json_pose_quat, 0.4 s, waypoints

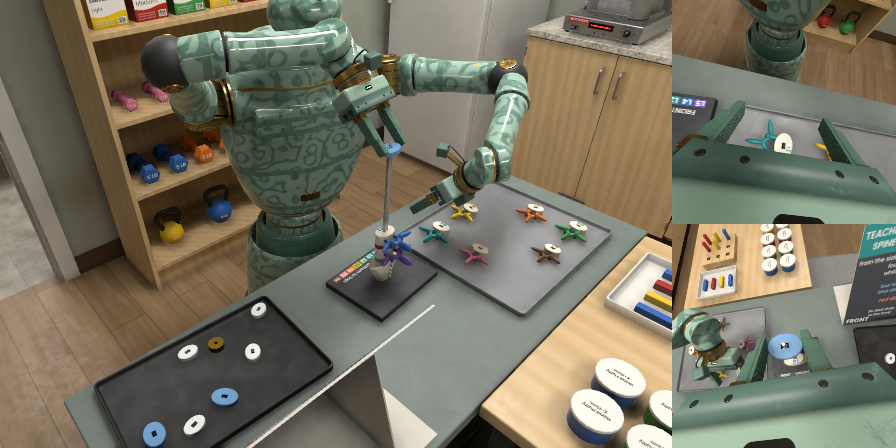R 550 20 1089, 63 27 -73, 40 -92 0, 45. L 430 211 847, -64 -22 -73, -32 95 0, 102. Base. Camera 1271 -403 1503, -75 32 -58, 40 92 -1
{"right": {"position": [0.550, 0.020, 1.089], "rotation": [0.077, -0.910, -0.187, -0.362], "gripper": 0.045}, "left": {"position": [0.430, 0.211, 0.847], "rotation": [0.361, 0.149, -0.919, 0.059], "gripper": 0.102}, "base": [0.000, 0.000, 0.000]}

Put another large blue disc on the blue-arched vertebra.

{"right": {"position": [0.551, 0.020, 0.960], "rotation": [0.073, -0.911, -0.188, -0.361], "gripper": 0.035}, "left": {"position": [0.431, 0.211, 0.847]}}
